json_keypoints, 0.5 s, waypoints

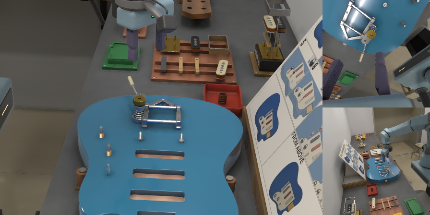R 475 -1 189, 0 0 -100, -66 -75 0, 60. Base. Camera 525 -871 583, 0 87 -50, 100 2 4
{"arm": {"points": [474.6, -0.9, 309.3, 501.4, 28.7, 189.3, 448.5, -31.4, 189.4]}, "base": [0.0, 0.0, 0.000]}

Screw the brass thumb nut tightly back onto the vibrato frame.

{"done": true}
